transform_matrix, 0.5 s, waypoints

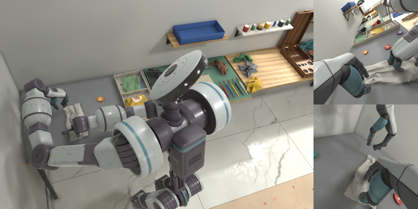R 575 262 30, -1 1 -100, 98 -21 -1, 44, tips 21 25 153, 30 90 155, 6 90 154. L 750 280 107, -1 6 -100, -11 99 6, 22, tips 21 -37 153, 30 -79 155, 6 -79 154. Base. Camera -381 511 1531, 45 -42 -78, -58 -81 10
right matrix: 0.208 0.978 -0.007 0.575 0.978 -0.208 0.009 0.262 0.007 -0.009 -1.000 0.030; gripper: 0.044; thumb: 0.021 0.025 0.153; index: 0.030 0.090 0.155; middle: 0.006 0.090 0.154
left matrix: -0.993 -0.114 -0.012 0.750 -0.114 0.992 0.060 0.280 0.005 0.061 -0.998 0.107; gripper: 0.022; thumb: 0.021 -0.037 0.153; index: 0.030 -0.079 0.155; middle: 0.006 -0.079 0.154
base: 0.000 0.000 0.000

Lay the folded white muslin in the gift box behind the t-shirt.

right matrix: 0.208 0.978 -0.015 0.578 0.978 -0.208 0.009 0.262 0.005 -0.016 -1.000 0.026
left matrix: -0.993 -0.114 -0.012 0.751 -0.114 0.992 0.060 0.280 0.005 0.061 -0.998 0.107; gripper: 0.023; thumb: 0.022 -0.037 0.154; index: 0.030 -0.080 0.155; middle: 0.006 -0.080 0.155
base: 0.000 0.001 0.000
